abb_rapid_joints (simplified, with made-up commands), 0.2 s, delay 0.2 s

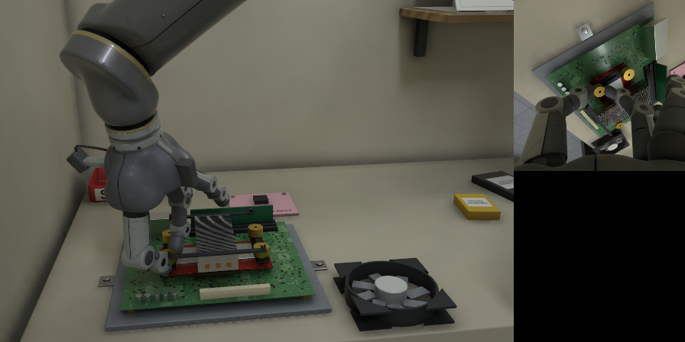R joints -55 57 -41 81 3 66 76, 636 237 60, 6 -28 -96, 19 -94 29, 15, tips 0 -20 174, 30 115 165, 0 18 177, -30 114 165. Torso joints 763. Base. Camera 202 707 398, 50 -80 -34, -85 -53 0
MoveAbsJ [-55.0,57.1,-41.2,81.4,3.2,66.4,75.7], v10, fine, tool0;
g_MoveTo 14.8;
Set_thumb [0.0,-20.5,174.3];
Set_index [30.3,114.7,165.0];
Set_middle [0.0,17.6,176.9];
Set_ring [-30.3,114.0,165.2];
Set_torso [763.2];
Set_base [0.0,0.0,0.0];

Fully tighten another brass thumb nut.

MoveAbsJ [-53.8,60.7,-43.9,75.7,4.1,76.2,85.6], v150, fine, tool0;
g_MoveTo 0.2;
Set_thumb [0.0,10.5,158.3];
Set_index [30.3,102.2,173.4];
Set_middle [0.0,-30.3,147.0];
Set_ring [-30.3,100.7,173.5];
